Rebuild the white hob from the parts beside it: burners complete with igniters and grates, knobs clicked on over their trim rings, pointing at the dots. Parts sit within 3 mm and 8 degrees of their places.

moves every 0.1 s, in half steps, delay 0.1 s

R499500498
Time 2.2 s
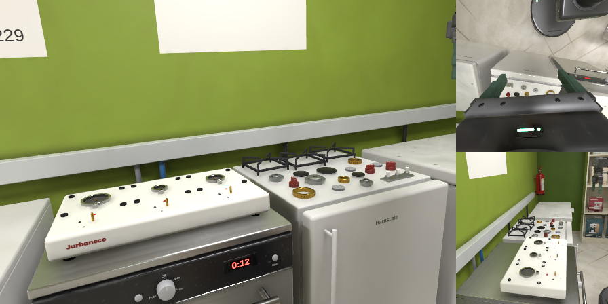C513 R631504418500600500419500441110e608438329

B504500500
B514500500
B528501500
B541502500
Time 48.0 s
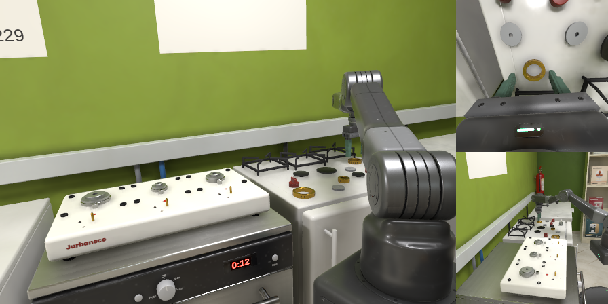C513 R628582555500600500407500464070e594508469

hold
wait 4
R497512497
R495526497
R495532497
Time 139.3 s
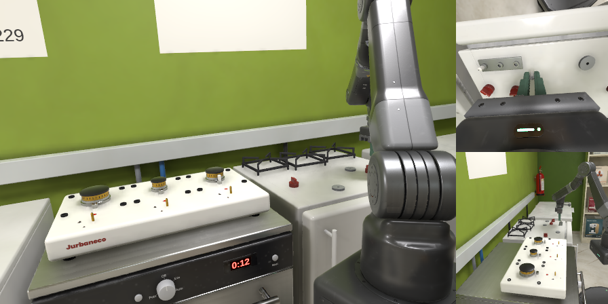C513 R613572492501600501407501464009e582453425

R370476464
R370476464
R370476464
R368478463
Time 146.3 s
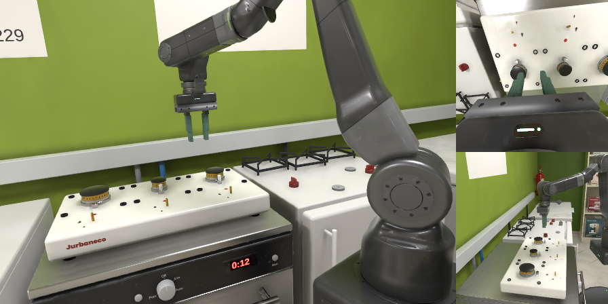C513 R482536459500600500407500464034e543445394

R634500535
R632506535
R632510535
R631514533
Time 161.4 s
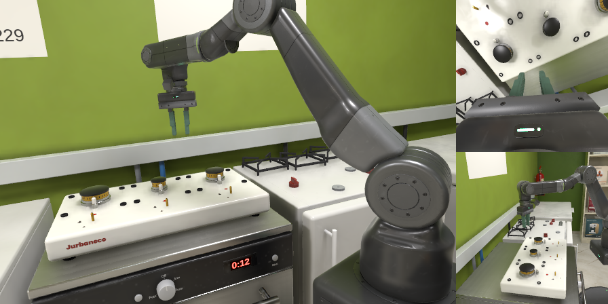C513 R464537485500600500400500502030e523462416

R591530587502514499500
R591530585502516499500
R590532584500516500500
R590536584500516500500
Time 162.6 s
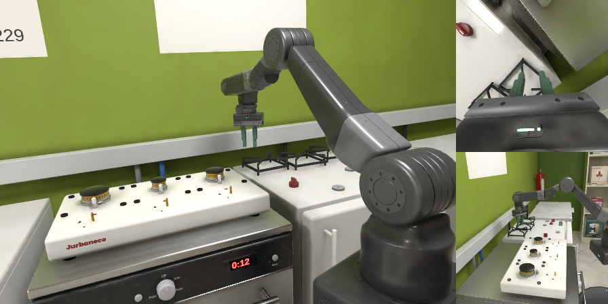C513 R520563539500600500406500535030e540484452

R544546541502506499500
R526534524
R511516507
hold
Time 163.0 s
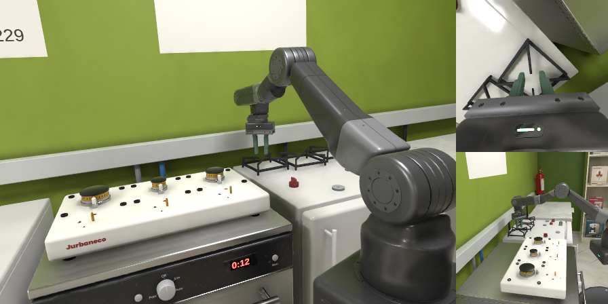C513 R528573547500600500408500539030e543491458

R499498496500500500500
hold
hold
R499498498
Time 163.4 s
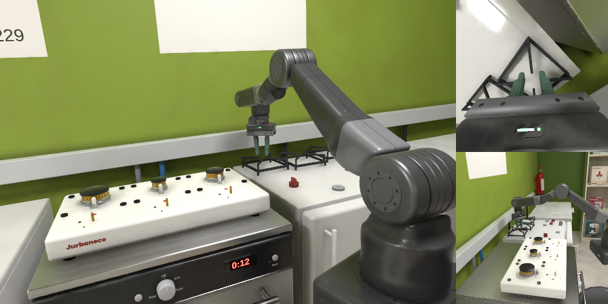C513 R528573547500600500408500539030e543491458

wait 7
R496498495
hold
hold
hold
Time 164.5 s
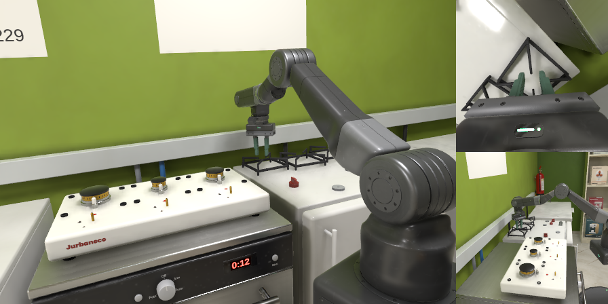C513 R528573547500600500408500539030e543491458

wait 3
R500512494
R501528489500498500500
R499532490
R499524496
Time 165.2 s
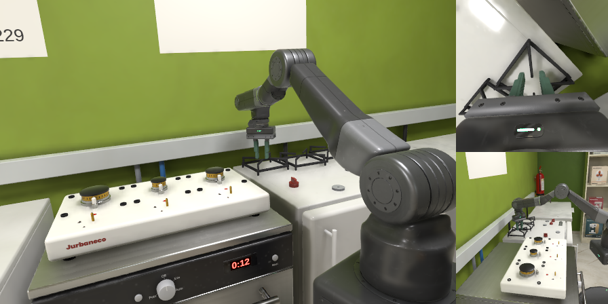C513 R528578546500600500407500538030e542491458

R499514498
hold
hold
R501496498502500499470
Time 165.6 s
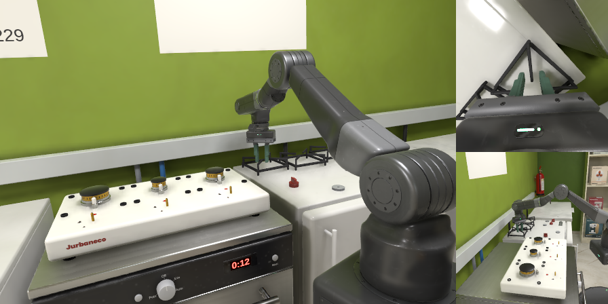C513 R528580546500600500407500538030e542492459

hold
R499496496500500500500
R499498496
hold
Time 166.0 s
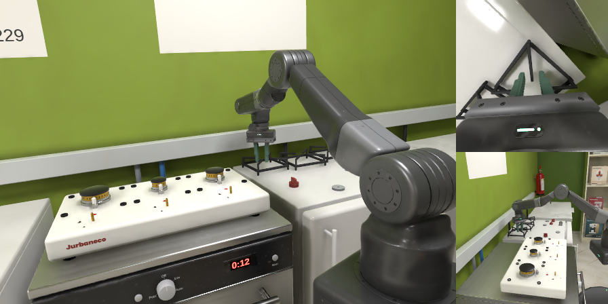C513 R528580546500600500407500538007e542492458

hold
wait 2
R493478485
R482456468
R465434440
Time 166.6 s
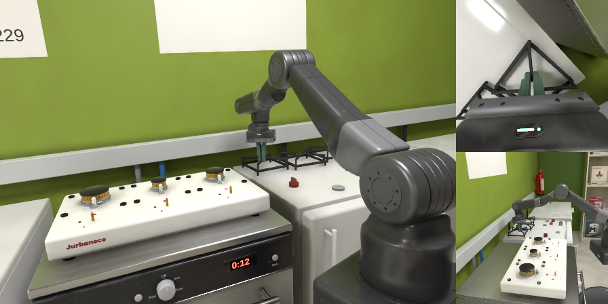C513 R527577544500600500407500538006e542488456

R451428413502502499500
R440428399
R437434396
R437440396
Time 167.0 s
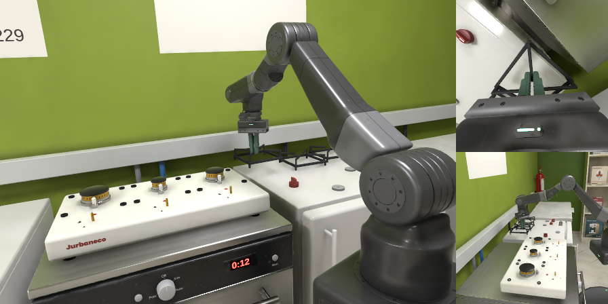C513 R516564526500600500408500539006e539471439

R437444394500502500500
R436448392
R435452390
R435458388
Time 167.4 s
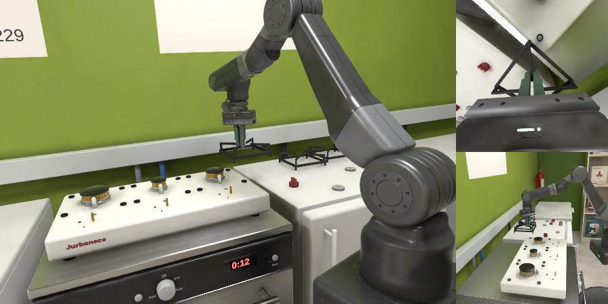C513 R502553504500600500408500540006e537459422

R435464388500502500500
R434476386
R435490388
R440516399
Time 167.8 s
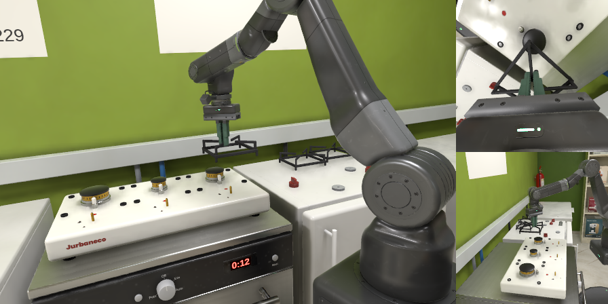C513 R488547480500600500409500541006e535452407

R452540418500502500500
R472548450
R489542478
R498522494
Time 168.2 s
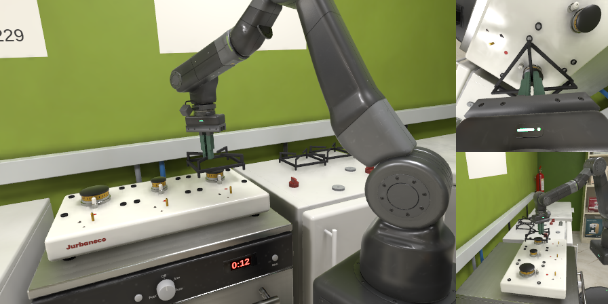C513 R479555465501600500409500541006e531452404

hold
R502496499
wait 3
R504498501
hold
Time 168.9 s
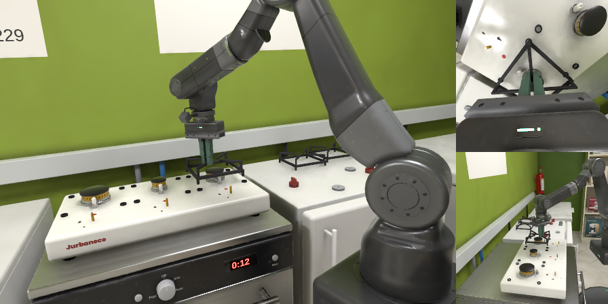C513 R479557465500600500409500541006e531453404

hold
hold
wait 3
R502508499504498499500
R504518499505498496500
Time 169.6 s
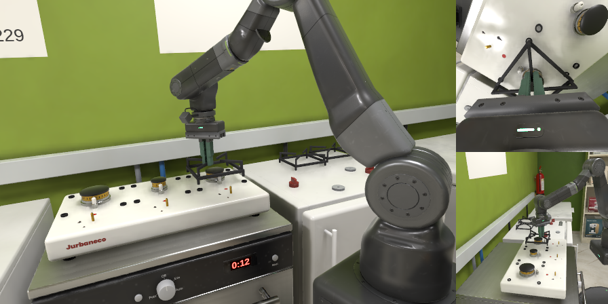C513 R479558466500600501409500541006e531453404

R504520499505500496500
R502514501
R502506499
R504502499
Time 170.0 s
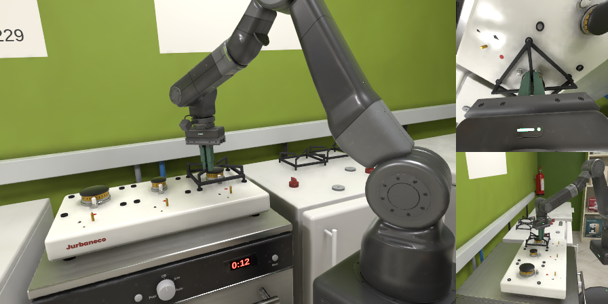C513 R479562466502600502409501541006e529454405

hold
hold
R502502499500500500514
hold
hold
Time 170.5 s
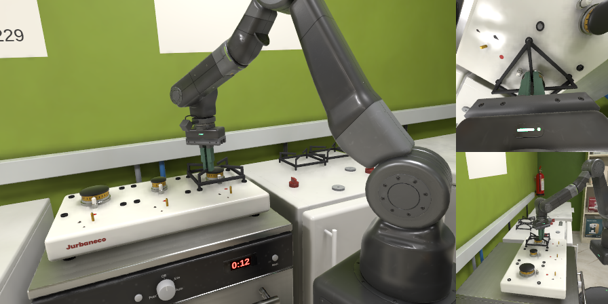C513 R479562466502600502409500541019e529454405

hold
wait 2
R504472501
R512448507502500499500
R539438532504500499500
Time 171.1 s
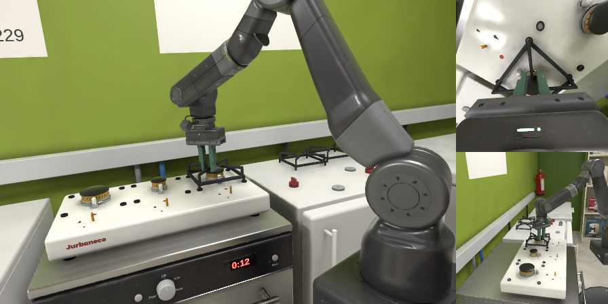C513 R480559466502600503409501541020e531452403

R570444560506502498510
R591460581508502498500
R601478584507502496500
R601492586507502496500
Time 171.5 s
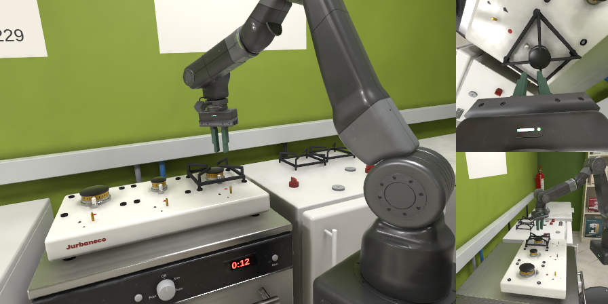C513 R495549479503600507409500542020e540450407

R602498588507502496500
R602504590507502496500
R604506588509502495500
R604510588510502497500
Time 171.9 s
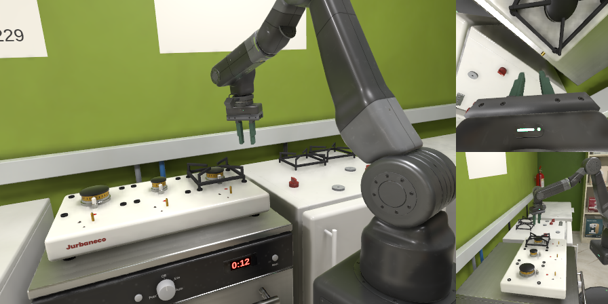C513 R517549498506599511410501543030e546452415

R602512588508502498500
R602516588507502496500
R601516586509500495500
R601516586509500495500
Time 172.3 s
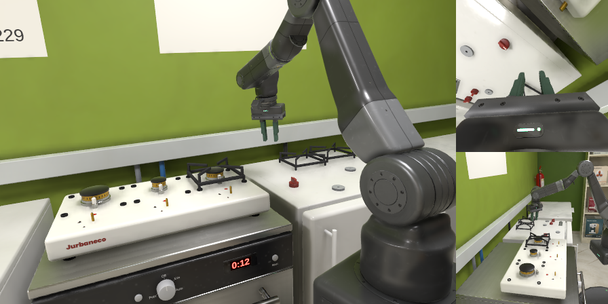C513 R539552517508598516410500544030e552456427

R601518586507502496500
R599520587507502496500
R599522587510502497500
R599522587510502497500
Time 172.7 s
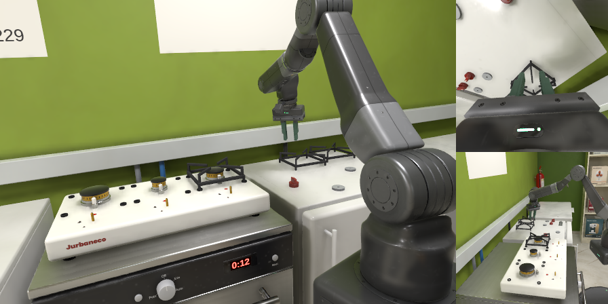C513 R561557536511597521411500545030e559465440

R599522585509502495500
R599524585509502495500
R599526585507502496500
R597528586507502496500
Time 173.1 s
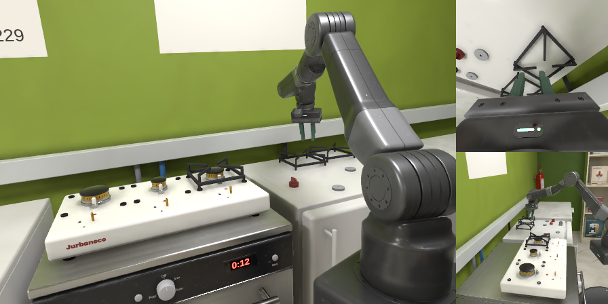C513 R582562554514596526411500547030e567477454

R594528584509502495500
R589528580510502497500
R582528569508502498500
R559524551
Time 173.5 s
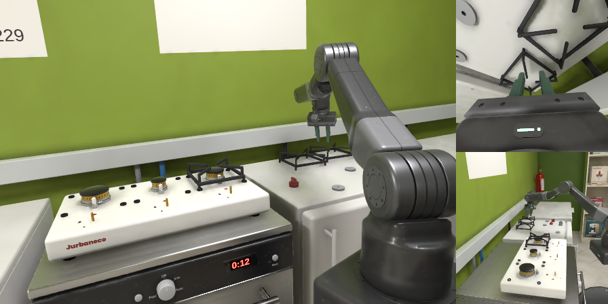C513 R603568572516594530412500548030e576496466

R537518533
R515508514
hold
hold
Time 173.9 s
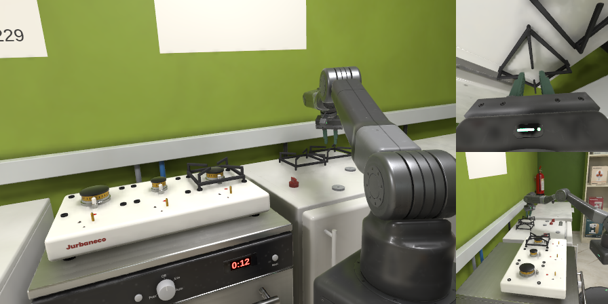C513 R610572578517594531412500548030e579505470

R499498496
hold
hold
hold
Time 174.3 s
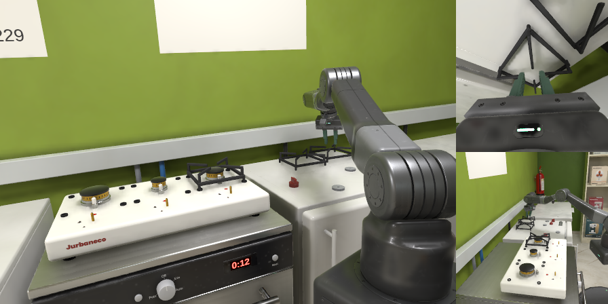C513 R610572578517593531412500548030e579505470

hold
hold
hold
R497496497
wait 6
R496512495502498499500
R496528493
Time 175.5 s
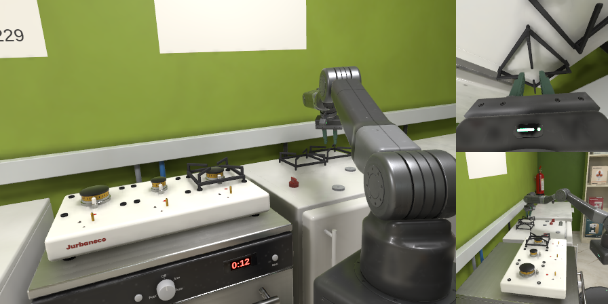C513 R609572578517593531412500548030e579504470

R496532495
R498526499
R499512498
R499502496
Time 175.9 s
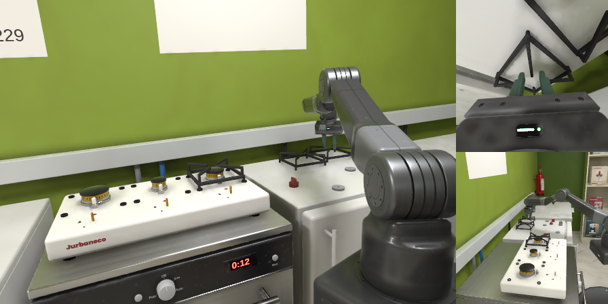C513 R609579578517593532412500547030e578505470

hold
R499498498500500500470
hold
hold
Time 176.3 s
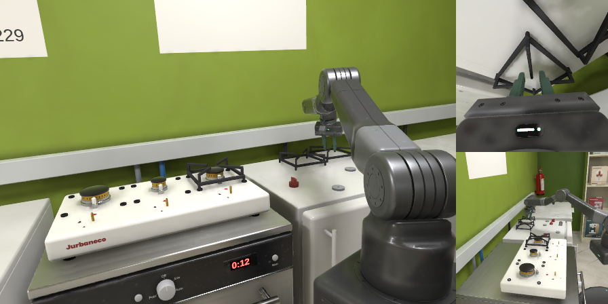C513 R609579578517593532412500547030e578505470

hold
hold
hold
hold
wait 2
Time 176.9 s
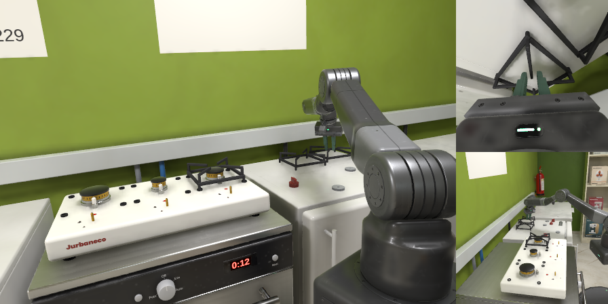C513 R609579578517593532412500547005e579505470

hold
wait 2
R496470495
R491440490
R474406476
